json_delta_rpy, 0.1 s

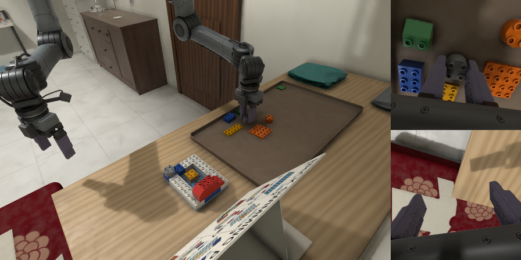R 483 -180 139, 0 0 -100, 50 87 -1, 94. L 286 454 29, 0 0 -100, 79 62 0, 30. Base. Camera 1018 210 560, -79 3 -61, 10 99 -7

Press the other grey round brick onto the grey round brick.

{"left": {"position": {"x": 3.3, "y": -3.2, "z": 7.9}, "grip": 0.21}}
